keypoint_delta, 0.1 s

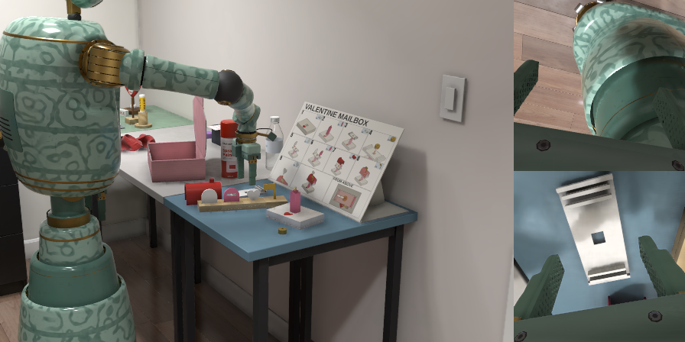R -31 649 2136, 0 100 0, 45 0 -89, 73. L -530 781 2181, 0 100 0, 55 0 -83, 110. Base. Camera 1484, 0 28 96, 100 0 0

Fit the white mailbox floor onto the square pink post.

R500514500 B500500500
